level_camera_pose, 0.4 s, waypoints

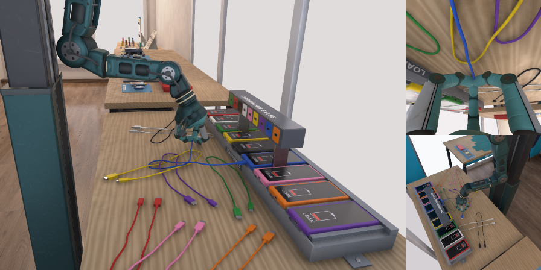R -12 379 930, 10 91 40, -73 -21 65, 0, tips 0 -7 136, 6 4 137, -5 3 137. Base. Camera 412, 2 36 93, 100 -4 0
R497595483510591540427479565000t500500500i500500500m500500500 B500500500

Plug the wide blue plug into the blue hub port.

R495602483507593537424481562000t500511493i486492488m513493488
